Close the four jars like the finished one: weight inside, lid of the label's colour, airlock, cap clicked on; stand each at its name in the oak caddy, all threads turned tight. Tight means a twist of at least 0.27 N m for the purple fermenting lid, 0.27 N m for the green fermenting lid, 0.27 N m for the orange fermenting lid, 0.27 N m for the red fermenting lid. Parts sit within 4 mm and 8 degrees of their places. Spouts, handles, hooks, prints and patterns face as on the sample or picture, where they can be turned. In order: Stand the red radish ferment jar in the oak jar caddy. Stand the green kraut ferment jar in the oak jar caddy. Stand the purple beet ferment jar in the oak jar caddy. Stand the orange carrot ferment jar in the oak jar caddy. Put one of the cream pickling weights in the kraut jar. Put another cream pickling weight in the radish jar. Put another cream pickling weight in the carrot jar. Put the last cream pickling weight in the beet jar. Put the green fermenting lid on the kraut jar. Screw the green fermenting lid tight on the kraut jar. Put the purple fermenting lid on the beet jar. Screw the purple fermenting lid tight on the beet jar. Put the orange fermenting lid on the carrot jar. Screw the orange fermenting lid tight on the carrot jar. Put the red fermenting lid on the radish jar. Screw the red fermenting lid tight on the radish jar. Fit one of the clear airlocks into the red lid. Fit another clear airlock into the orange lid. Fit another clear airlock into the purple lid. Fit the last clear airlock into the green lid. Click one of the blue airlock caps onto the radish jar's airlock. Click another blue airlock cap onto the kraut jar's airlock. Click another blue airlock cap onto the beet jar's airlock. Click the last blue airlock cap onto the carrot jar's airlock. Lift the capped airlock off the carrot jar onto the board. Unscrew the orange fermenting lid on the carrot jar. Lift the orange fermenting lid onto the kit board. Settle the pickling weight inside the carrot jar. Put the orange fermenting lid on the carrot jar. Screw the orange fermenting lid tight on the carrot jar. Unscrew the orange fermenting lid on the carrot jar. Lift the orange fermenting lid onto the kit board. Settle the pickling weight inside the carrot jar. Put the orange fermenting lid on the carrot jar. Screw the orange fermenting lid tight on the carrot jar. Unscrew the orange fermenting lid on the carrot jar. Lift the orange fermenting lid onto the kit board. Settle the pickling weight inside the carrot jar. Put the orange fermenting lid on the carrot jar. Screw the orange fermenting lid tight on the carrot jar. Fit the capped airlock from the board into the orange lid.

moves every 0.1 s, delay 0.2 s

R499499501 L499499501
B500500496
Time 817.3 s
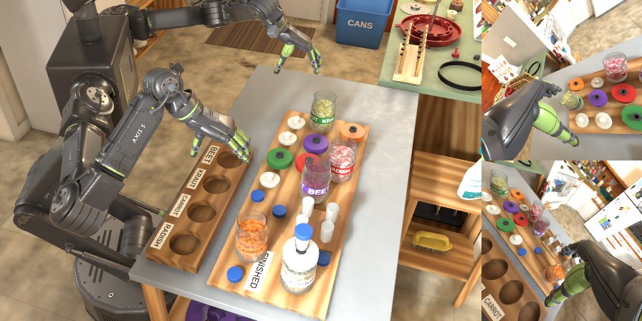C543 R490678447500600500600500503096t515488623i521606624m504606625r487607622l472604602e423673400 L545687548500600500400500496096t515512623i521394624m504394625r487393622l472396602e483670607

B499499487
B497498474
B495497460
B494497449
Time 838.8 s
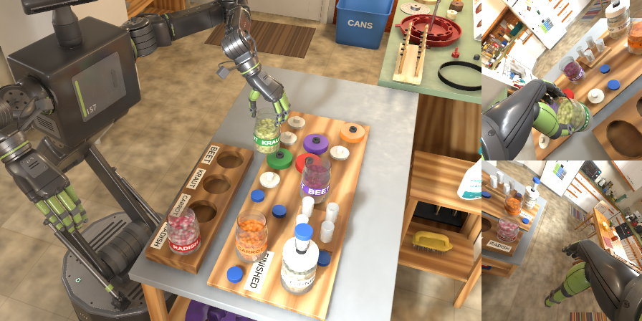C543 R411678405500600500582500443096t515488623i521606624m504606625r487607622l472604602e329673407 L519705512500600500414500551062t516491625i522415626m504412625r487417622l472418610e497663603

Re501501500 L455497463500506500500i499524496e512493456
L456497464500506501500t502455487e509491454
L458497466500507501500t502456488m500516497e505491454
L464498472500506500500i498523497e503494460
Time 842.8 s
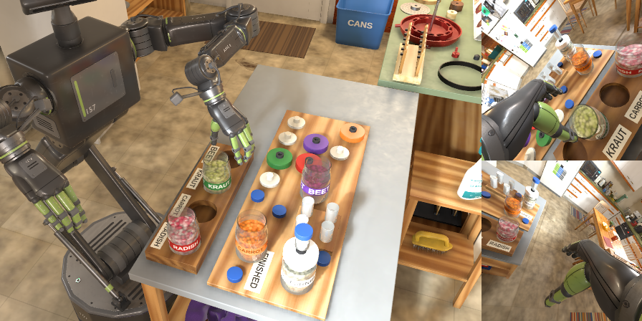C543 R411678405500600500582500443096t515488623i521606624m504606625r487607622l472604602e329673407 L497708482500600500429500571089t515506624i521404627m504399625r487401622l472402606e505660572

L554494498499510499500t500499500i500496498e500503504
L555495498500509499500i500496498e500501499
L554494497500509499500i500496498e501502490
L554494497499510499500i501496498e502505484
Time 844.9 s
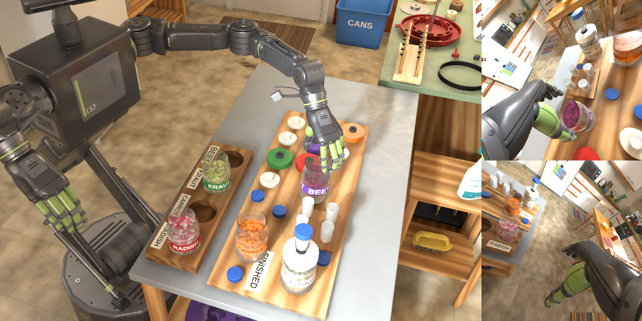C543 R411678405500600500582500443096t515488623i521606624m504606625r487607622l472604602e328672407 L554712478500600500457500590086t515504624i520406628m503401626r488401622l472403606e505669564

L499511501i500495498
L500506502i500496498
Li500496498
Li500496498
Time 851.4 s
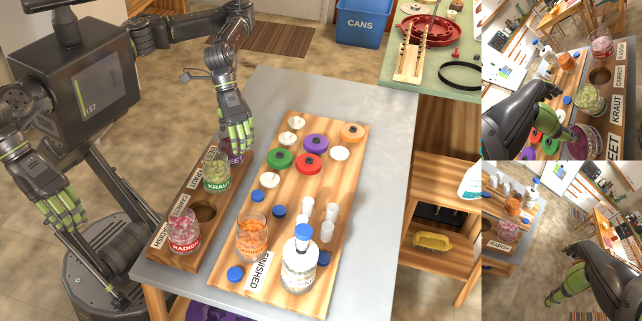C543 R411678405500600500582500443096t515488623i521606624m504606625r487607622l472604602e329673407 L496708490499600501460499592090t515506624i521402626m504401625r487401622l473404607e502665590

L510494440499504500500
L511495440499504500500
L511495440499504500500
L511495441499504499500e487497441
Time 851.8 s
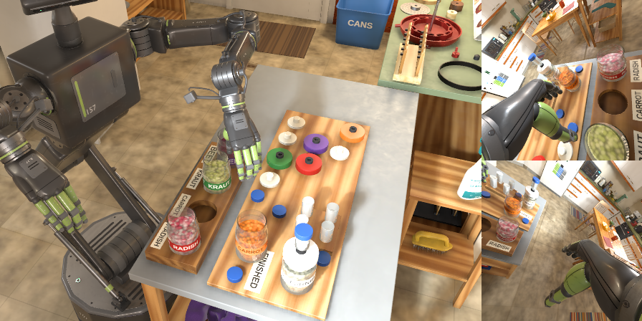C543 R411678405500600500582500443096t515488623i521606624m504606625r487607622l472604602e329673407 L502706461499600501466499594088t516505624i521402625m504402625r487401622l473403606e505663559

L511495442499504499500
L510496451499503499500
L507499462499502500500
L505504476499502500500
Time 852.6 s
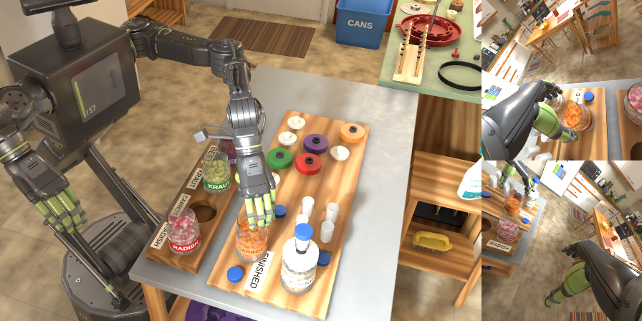C543 R411679405500600500582500443096t515488623i521606624m504606625r487607622l472604602e330674407 L508707428499600501474499596088t516505624i521402625m504402625r487401622l473403606e494665527

hold
hold
hold
hold
hold
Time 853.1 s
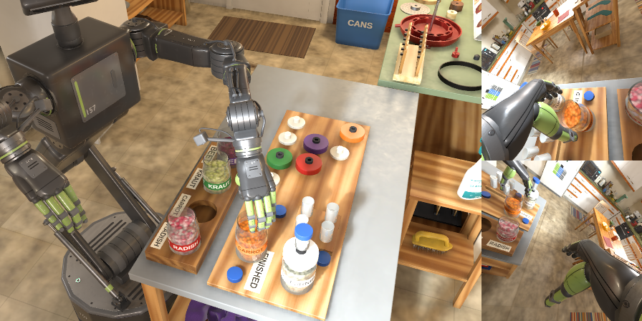C543 R411679405500600500582500443096t515488623i521606624m504606625r487607622l472604602e330674407 L508708428500600500473500596088t516505624i521402625m504402625r487401622l473403606e494666527

L500499502
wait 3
L500506501
L501513500
L501516500
L501514501
L500513502
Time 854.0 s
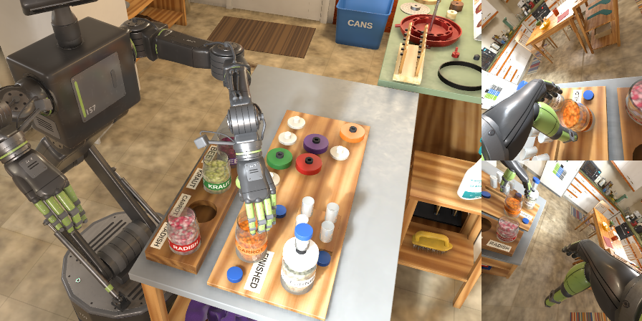C543 R411679405500600500582500443096t515488623i521606624m504606625r487607622l472604602e330674407 L509711428500600500473500596088t516505624i521402625m504402625r487401622l473403606e494667527

L499511502
L499507502
hold
hold
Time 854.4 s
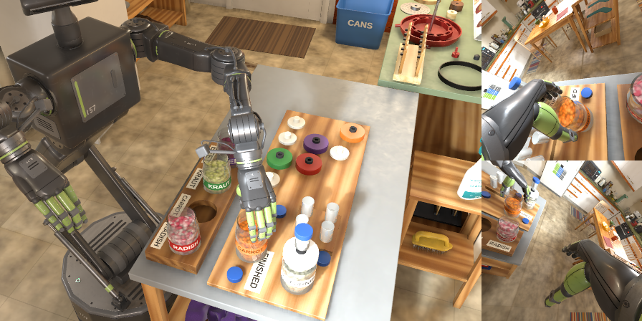C543 R411679405500600500582500443096t515488623i521606624m504606625r487607622l472604602e330674407 L509717428500600500473500596088t516505624i521402625m504402625r487401622l473403606e494671527

L500498501
hold
Lt499492500i500507500m500507500r500506500l500506503
Lt499486500i500513500m500513500r500512500l500512503
Lt500487500i500513500m500513500r500512500l500512502
Lt500488500i500513500m500512500r500512500l499503500
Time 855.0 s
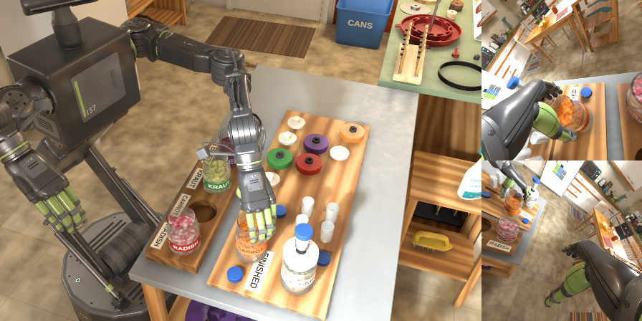C543 R411679405500600500582500443096t515488623i521606624m504606625r487607622l472604602e330674407 L509718428500600500473500596085t515503624i521404625m504403625r487402622l473405607e494671527

Li500503500m500502500r500505500l499499499
Lt501472497i500512500m500506499
Lt503454489i499522497m500511498
Lt504450487i499526497m500514498
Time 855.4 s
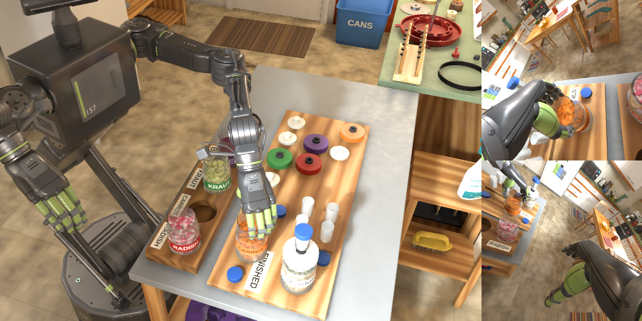C543 R411679405500600500582500443096t515488623i521606624m504606625r487607622l472604602e330674407 L509718428500600500473500596065t515494624i521414625m504413625r487417622l472415609e494671527

L500497501t504450485i499529495m501518497r501507499l500503500
L499488502l500504500
L497479504500499500500i499530495m501519497r501507499e501487502
Re498499501 L491475509499497500500e504483508
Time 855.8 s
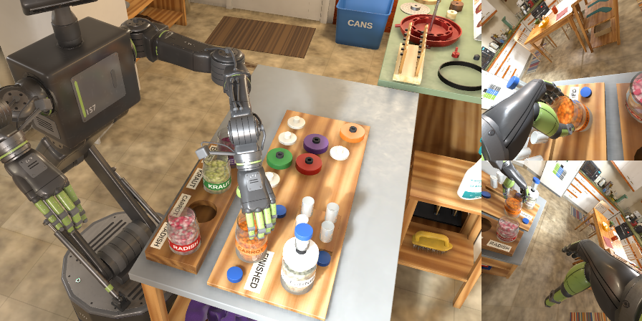C543 R411678405500600500582500443096t515488623i521606624m504606625r487607622l472604602e330674407 L509718428500600500473500596063t515490625i521414625m503412625r487417621l472415609e494671527

L484479516499495500500e507484513
Re502503499 L476485523500493500500t503453486i499528496m501517497r500506500
L470488527500491500500t502455487i499527496
L465490531500489500500t502457488i500526496m501516497
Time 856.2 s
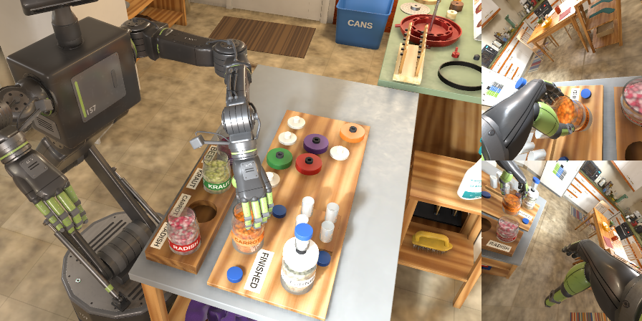C543 R411679405500600500582500443096t515488623i521606624m504606625r487607622l472604602e330674407 L505711431500600500469500595062t516490625i521414625m504412625r487418621l472418609e496666531

L462491534500488500500t502458489i500525497m501516498
L462490534500488500500
L464491533501489500500t501459490i499524497m501515498
L470493527501491500500e500489505
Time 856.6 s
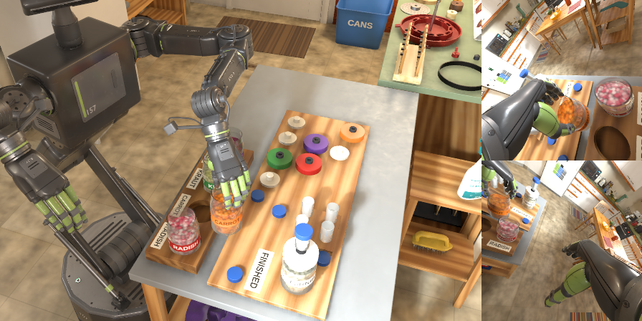C543 R411679405500600500582500443096t515488623i521606624m504606625r487607622l472604602e329673407 L491707444500600499455501589063t516491625i522414625m504412625r487418622l472418609e500660541

L477496521500493500500e499491502
L486501514500495500500e499495500
L492507508501497501500
L496507504
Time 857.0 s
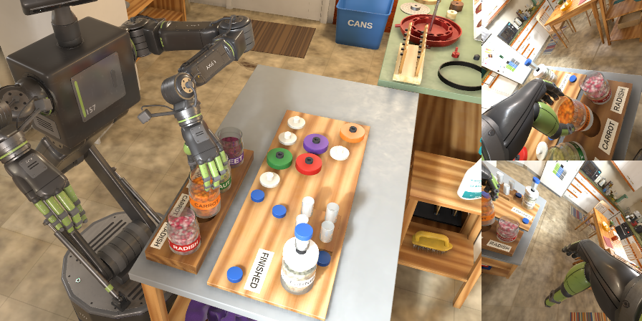C543 R411678405500600500582500443096t515488623i521606624m504606625r487607622l472604602e329673407 L478705455501600499443501582063t516491625i522414625m504412625r487418622l472418609e500656544

L498504502
hold
hold
hold
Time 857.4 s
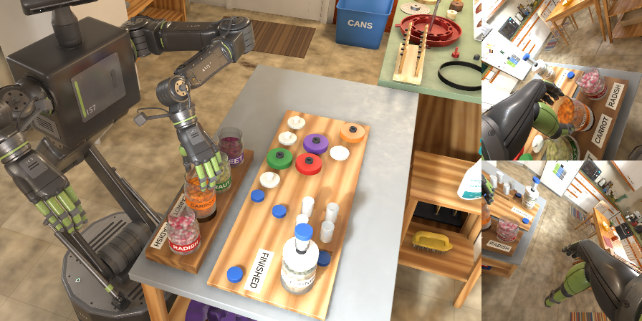C543 R411679405500600500582500443096t515488623i521606624m504606625r487607622l472604602e329673407 L476709457500600500441500581063t516491625i522414625m504412625r487418622l472418609e500657544

L500506502500500499500
L500514502
L500515502
L500511501
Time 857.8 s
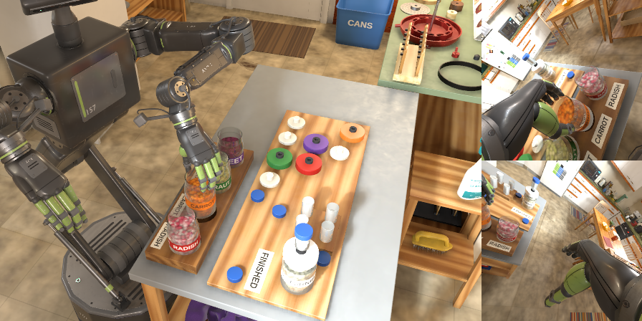C543 R411678405500600500582500443096t515488623i521606624m504606625r487607622l472604602e329673407 L476710457500600500441500581063t516491625i522414625m504412625r487418622l472418609e500657543

L499508502
L499507502
hold
hold
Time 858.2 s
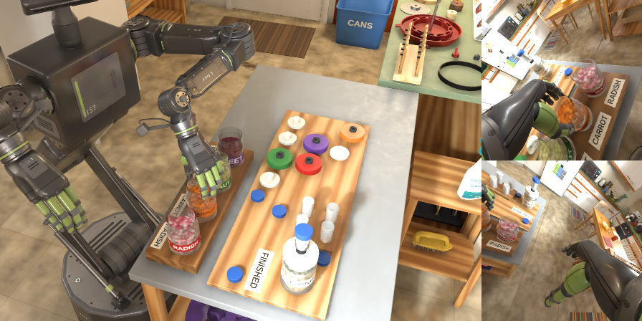C543 R411679405500600500582500443096t515488623i521606624m504606625r487607622l472604602e329673407 L476717457500600500441500581063t516491625i522414625m504412625r487418622l472418609e501661543

hold
L501500502t500468494i499518498m500512498r501504500
L500498502t500489500i499506500m500504500r500501500
L500490502t500501500i500499500m500499500r500499500l500499500
L500482502t500503500i500497500m500497500r500497500l500496500
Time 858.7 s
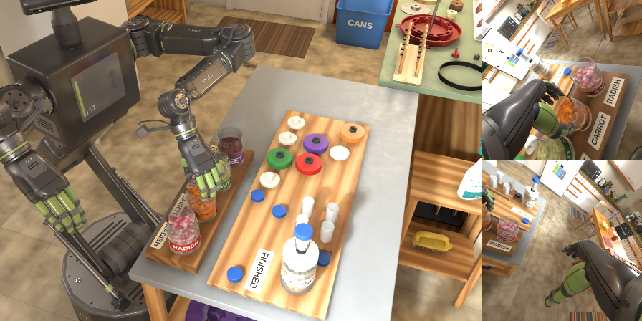C543 R411679405500600500582500443096t515488623i521606624m504606625r487607622l472604602e329673407 L476718457500600500441500581063t516491625i522414625m504412625r487418622l472418609e501662543

L500474501t500504499i500495500m500495500r500495500l500495500e498484501
L499475502t500515499i500487500m500487500r500486500l500489498
L499484502t500511499i500492500m500492500r500488500
Lt499506500i500498500m500499500l501493498
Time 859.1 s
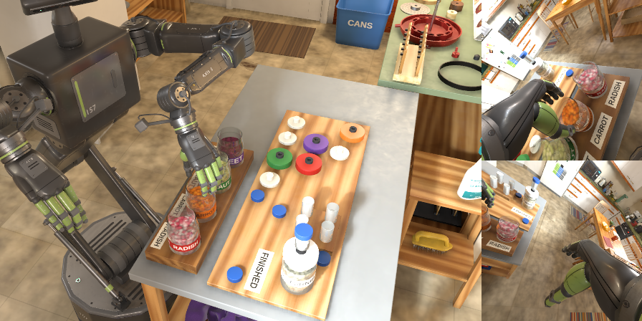C543 R411678405500600500582500443096t515488623i521606624m504606625r487607622l472604602e329673407 L476711457501600500441500581070t516494625i521411625m504409626r487415622l472414609e500658543

L500499501t499499500l500496498
Lm500502500
Lt500498500
hold
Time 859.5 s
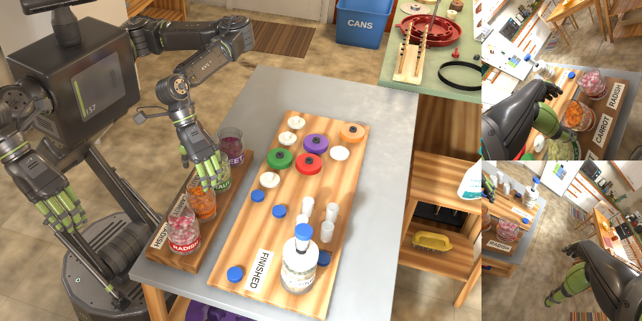C543 R411679405500600500582500443096t515488623i521606624m504606625r487607622l472604602e329673407 L476708457500600500441500581086t515505624i521404626m504403626r487403622l473405607e500656544

Li499499500m500501500
Lt500502500i498497500m500516497r500507500l500498499
Lt500506500i496494499m501540481r501534491l502517503
Lt500508499i495493498m501546463r502553469l505546492
Lt500507498i496494498m502533455r502544451l506554466
Lt500504499m501513469r502521457l503532453
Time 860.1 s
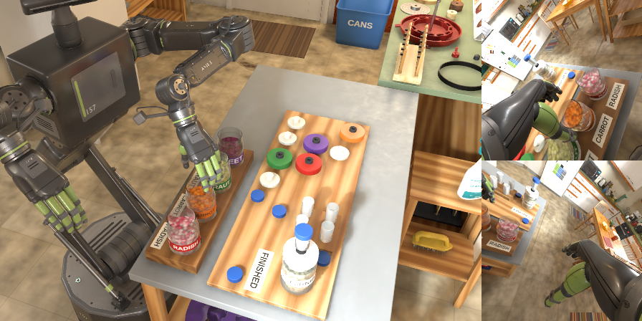C543 R411679405500600500582500443096t515488623i521606624m504606625r487607622l472604602e329673407 L476708457500600500441500581079t515506624i519400625m504424620r487416621l473410609e500656544

Ll501509465
Ll500499484
Lm500500499r500500498l501500497
Lr500500498l501500498
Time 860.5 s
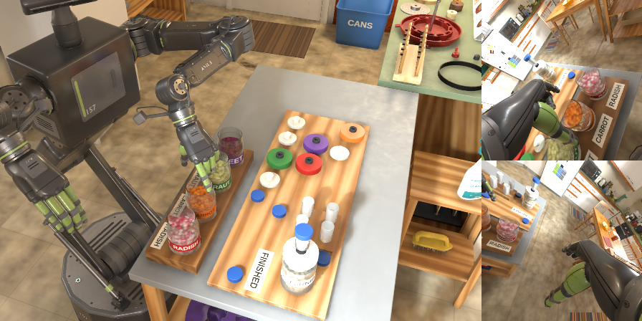C543 R411679405500600500582500443096t515488623i521606624m504606625r487607622l472604602e329673407 L476708457500600500441500581073t515513623i515394624m506456576r490460569l478462566e500656543

L501493502t500488502i500518502l500499498
L502482504
L507479510499499500500t500487501i500515501
L513486518499498500500t500490500i500511500
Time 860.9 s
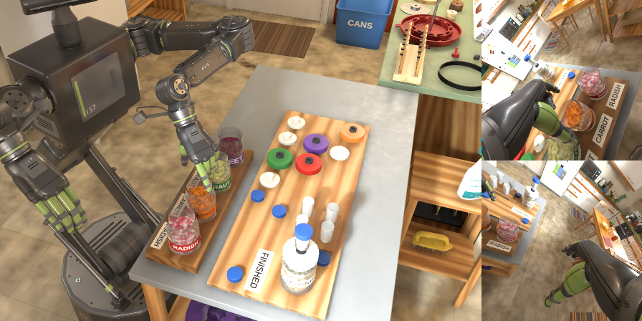C543 R411679405500600500582500443096t515488623i521606624m504606625r487607622l472604602e329673407 L476707457500600500441500581067t515510624i515399625m506456575r490460567l479462561e500656544

L521495529500497501500t500491500i500511500
L530502538500496500500t500490500i500511500e508502541
L535505544500495500500t500490500i500511500
L537505547500494500500t500491500i500505500
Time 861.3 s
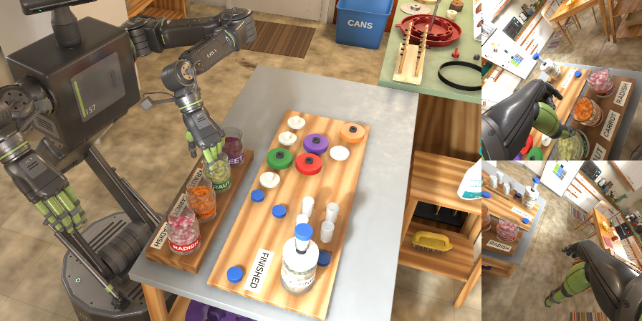C543 R411679405500600500582500443096t515488623i521606624m504606625r487607622l472604602e329673407 L481701464500600500439500579042t515494625i515419626m506456575r490460566l478461560e502654553

L538505549500494500500t500491500i500505500
L539506549500494500500t500495500i500501500e496509555
L539506549501494500500t501490498i501514497m500500498r500499499l501500499
L539506549501494500500t500496500i499501500m500500499r500499500l501500500
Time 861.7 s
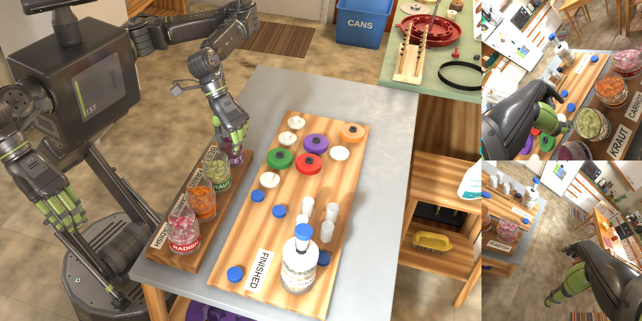C543 R411678405500600500582500443096t515488623i521606624m504606625r487607622l472604602e329673407 L497704484500600499432501574026t515483625i515428626m506456575r490460566l478461560e504658576

L538506548500495500500t501487497i501511497m500500499r500500499l500500499
L539505549500495500500t499500500i499494501m500500501r500500501l500500501
L538506549500494500500l500500501
L539506549500494500500l501500500
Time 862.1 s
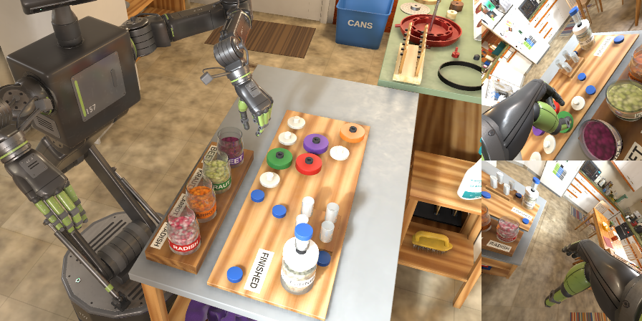C543 R411678405500600500582500443096t515488623i521606624m504606625r487607622l472604602e329673407 L514707504500600500427500568013t515474624i516435625m506456573r490460566l479461559e499662598

L538509547500494500500e480505532
L536515545500494499500
L531526538500495499500
L523540529501497500500
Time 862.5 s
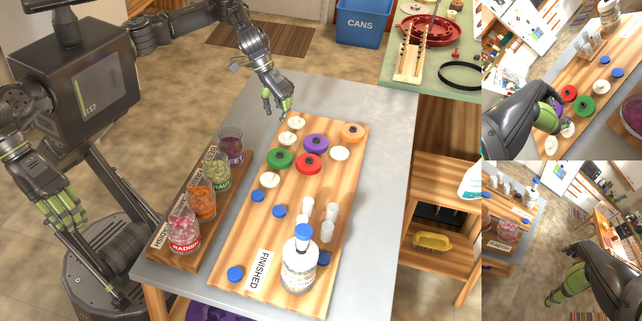C543 R411678406500600500582500443096t515488623i521606624m504606625r487607622l472604602e329673407 L530710525499600499421500561017t515476624i515430625m506456574r490460566l479461560e491666614

L515541518500498500500
L507532509
L502519503
L499510501
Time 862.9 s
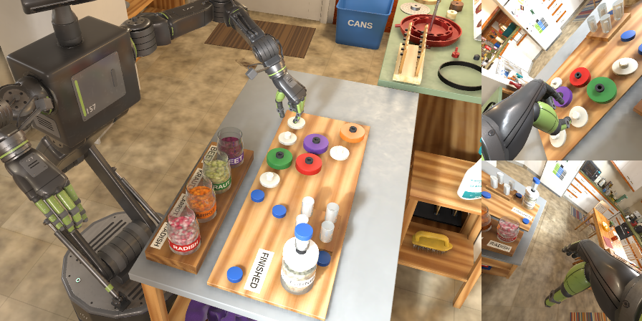C543 R411678406500600500582500443096t515488623i521606624m504606625r487607622l472604602e329673407 L541725538500600500418500557018t515476624i515430625m506456574r490460566l479461560e486670620

L499504500
hold
hold
hold
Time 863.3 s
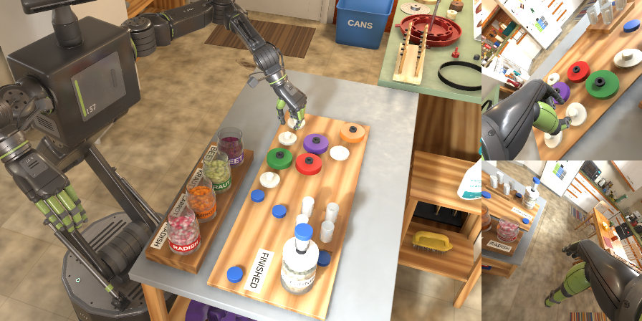C543 R411678406500600500582500443096t515488623i521606624m504606625r487607622l472604602e329673407 L541731539500600500418500557018t515476624i515430625m506456574r490460566l479461560e486671620

hold
L499499499
L499499498
L499499499
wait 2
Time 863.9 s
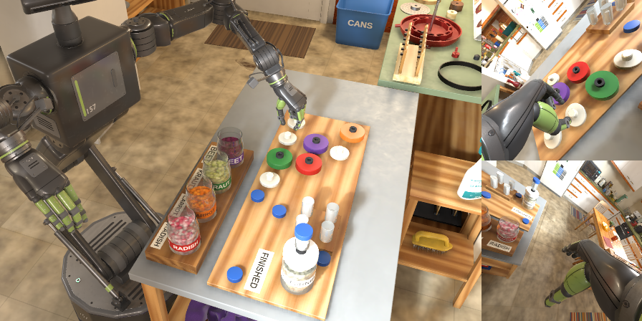C543 R411678406500600500582500443096t515488623i521606624m504606625r487607622l472604602e329673407 L541731539500600500418500557018t515476624i515430625m506456574r490460566l479461560e487671620

L498508500
L497516499
L497517499
L499514500
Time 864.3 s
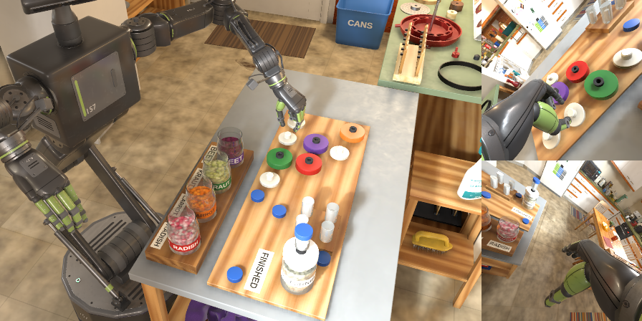C543 R411678406500600500582500443096t515488623i521606624m504606625r487607622l472604602e329673407 L541733539500600500418500557018t515476624i515430625m506456574r490460566l479461560e487672620

L499512500
L499510500
L500505500
hold
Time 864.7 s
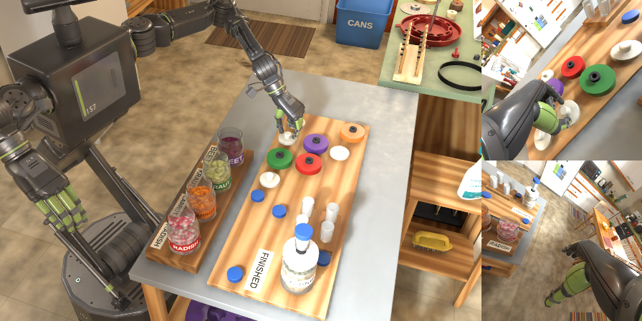C543 R411678406500600500582500443096t515488623i521606624m504606625r487607622l472604602e329673407 L541740538500600500418500557018t515476624i515430625m506456574r490460566l479461560e488673619

hold
L499500501
hold
L500499501
L500496502
L500495502
L500497501
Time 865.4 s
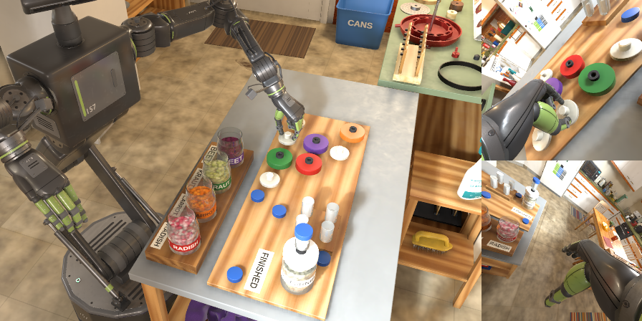C543 R411678406500600500582500443096t515488623i521606624m504606625r487607622l472604602e329673407 L541741538500600500418500557018t515476624i515430625m506456574r490460566l479461560e488674619

hold
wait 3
Lt500496500i500505500
hold
Lt500496500i500505500
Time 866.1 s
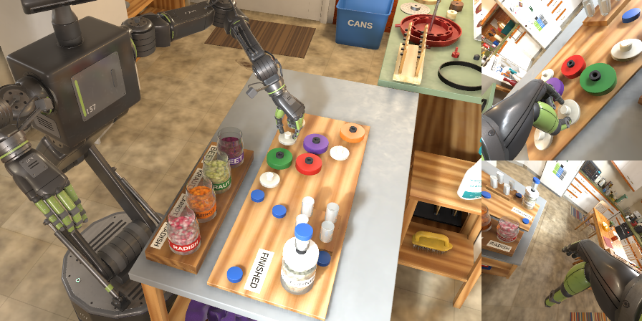C543 R411678406500600500582500443096t515488623i521606624m504606625r487607622l472604602e329673407 L541740539500600500418500557018t515476624i515430625m506456574r490460566l479461560e487673619

Lt500497500i500505500
Lt500497500i500505500
Lt500497501i500502500
Lt500499500i500503499
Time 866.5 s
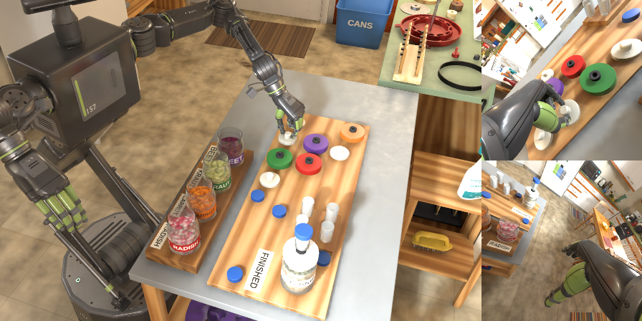C543 R411678406500600500582500443096t515488623i521606624m504606625r487607622l472604602e329673407 L541740539500600500418500557010t515471624i515436626m506456574r490460566l479461560e487673619

Lt501495499i501507498m500500499r500500498l500500499
Lt501491497i502511497m500500497r500500497l500500497
Lt501489497i502512497r500500497
L500492501t501488497i502512497m500500497r500500497l501500497
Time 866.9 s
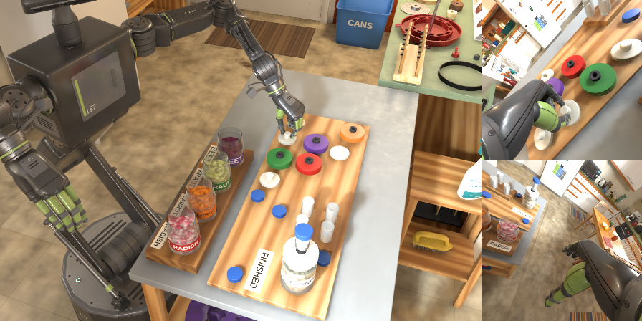C543 R411678406500600500582500443096t515488623i521606624m504606625r487607622l472604602e329673407 L541740539500600500418500557009t515471625i515438625m506456574r490460565l479461559e487673619

L499480501m500500497r500500497
L498465499m500500497r500500497l500500498
L495452496m500500497r500500497l500500498
Re500500499 L490448491e501488499
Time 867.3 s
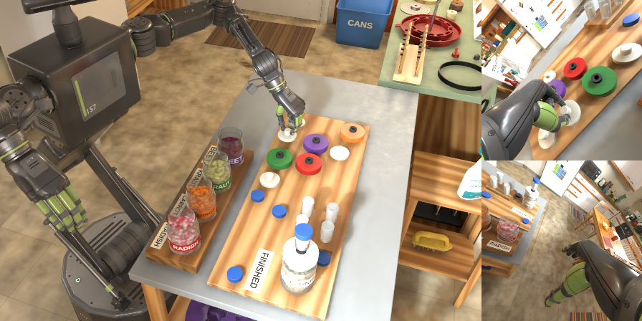C543 R411678406500600500582500443096t515488623i521606624m504606625r487607622l472604602e329673407 L541734539500600500418500557008t515470624i516439626m506456570r490460562l479461556e487673620

L482450484m500500497r500499497l500499498e505488493
L475456476e509488488
L468466469m500500497l500499498e513488482
L463476463m500500497r499499498
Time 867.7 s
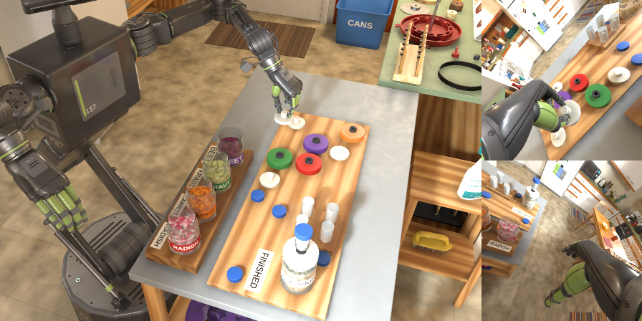C543 R411678406500600500582500443096t515488623i521606624m504606625r487607622l472604602e329673407 L535713533500600499418501557008t515470624i516439626m506456566r490459558l479460553e487668619

L460486461
L459491460
L459493460t502488496m500499499r500498499l500499499
L459494460e518486456
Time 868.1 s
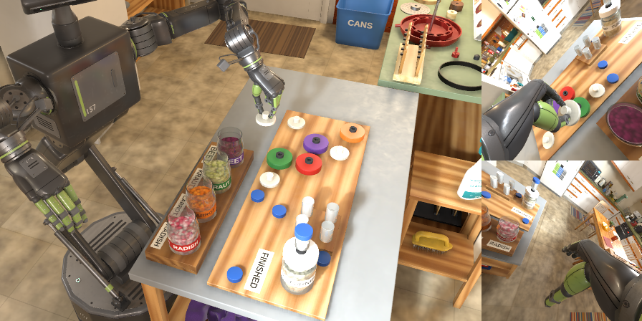C543 R411678406500600500582500443096t515488623i521606624m504606625r487607622l472604602e329673407 L517704515500600500418500557008t515470624i516439626m506456563r490459556l478459551e496663606

Re501501500 L458494460e515483450
L459494461e512484447
L460495462e508486445
L464495466
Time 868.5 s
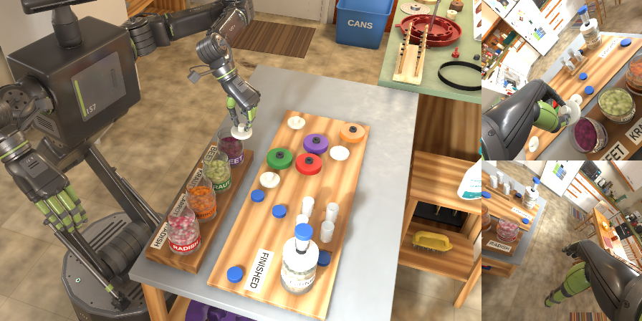C543 R411679405500600500582500443096t515488623i521606624m504606625r487607622l472604602e329673407 L500702497500600500418500557008t515470624i516439626m506455562r490457556l478458551e502657585

L472497473
L480500482
L488504490
L494506496
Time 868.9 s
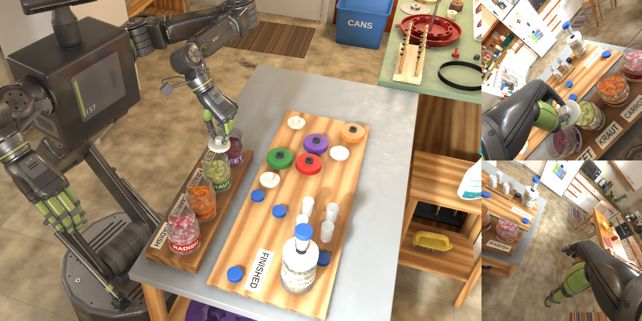C543 R411679405500600500582500443096t515488623i521606624m504606625r487607622l472604602e329673407 L488701485500600500418500557008t515470624i516439626m506455562r490457556l478458551e504653570

L498505500
L499504501
L500503501
L500502501
